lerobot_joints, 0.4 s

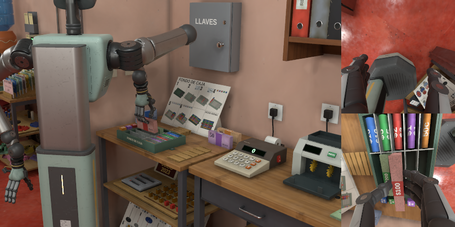R joints 109 42 -128 135 -69 -16 38, 387 -239 921, 14 -12 -98, -76 63 -18, 18, tips 0 -19 144, 23 17 146, 0 17 147, -23 17 146. L joints 33 62 -121 99 -5 -32 -88, 134 371 573, 0 0 -100, 97 -25 0, 126, tips 0 76 145, 23 -74 147, 0 -74 147, -23 -74 147. Torso joints 776. Base. Camera -1645 -671 1518, 95 14 -26, 15 -99 0
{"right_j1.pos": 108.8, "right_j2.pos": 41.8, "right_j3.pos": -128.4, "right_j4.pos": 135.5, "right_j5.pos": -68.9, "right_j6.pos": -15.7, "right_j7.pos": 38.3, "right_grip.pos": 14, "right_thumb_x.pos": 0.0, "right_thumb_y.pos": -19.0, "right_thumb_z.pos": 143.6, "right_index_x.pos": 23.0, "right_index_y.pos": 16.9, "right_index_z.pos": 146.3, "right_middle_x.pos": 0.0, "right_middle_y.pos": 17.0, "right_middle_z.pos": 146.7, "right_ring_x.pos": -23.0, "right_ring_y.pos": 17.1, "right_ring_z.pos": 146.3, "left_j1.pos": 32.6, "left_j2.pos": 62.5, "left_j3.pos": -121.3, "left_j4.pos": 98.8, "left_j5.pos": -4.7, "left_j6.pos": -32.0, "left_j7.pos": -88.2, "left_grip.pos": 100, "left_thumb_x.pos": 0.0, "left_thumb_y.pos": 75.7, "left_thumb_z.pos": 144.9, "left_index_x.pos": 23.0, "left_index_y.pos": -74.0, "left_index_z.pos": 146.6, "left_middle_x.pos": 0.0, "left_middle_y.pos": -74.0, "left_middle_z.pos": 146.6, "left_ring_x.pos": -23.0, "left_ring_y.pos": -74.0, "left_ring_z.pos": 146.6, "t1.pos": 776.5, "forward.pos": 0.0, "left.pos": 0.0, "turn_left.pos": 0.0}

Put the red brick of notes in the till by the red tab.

{"right_j1.pos": 107.6, "right_j2.pos": 42.7, "right_j3.pos": -128.5, "right_j4.pos": 134.7, "right_j5.pos": -67.4, "right_j6.pos": -16.8, "right_j7.pos": 37.0, "right_grip.pos": 3, "right_thumb_x.pos": 0.0, "right_thumb_y.pos": 5.6, "right_thumb_z.pos": 131.8, "right_index_x.pos": 23.0, "right_index_y.pos": 0.9, "right_index_z.pos": 139.3, "right_middle_x.pos": 0.0, "right_middle_y.pos": 0.0, "right_middle_z.pos": 139.7, "right_ring_x.pos": -23.0, "right_ring_y.pos": 2.2, "right_ring_z.pos": 140.3, "left_j1.pos": 32.5, "left_j2.pos": 62.5, "left_j3.pos": -121.3, "left_j4.pos": 98.8, "left_j5.pos": -4.7, "left_j6.pos": -32.0, "left_j7.pos": -88.2, "left_grip.pos": 100, "left_thumb_x.pos": 0.0, "left_thumb_y.pos": 75.7, "left_thumb_z.pos": 144.9, "left_index_x.pos": 23.0, "left_index_y.pos": -74.0, "left_index_z.pos": 146.6, "left_middle_x.pos": 0.0, "left_middle_y.pos": -74.0, "left_middle_z.pos": 146.6, "left_ring_x.pos": -23.0, "left_ring_y.pos": -74.0, "left_ring_z.pos": 146.6, "t1.pos": 776.5, "forward.pos": -0.1, "left.pos": -0.1, "turn_left.pos": 0.0}
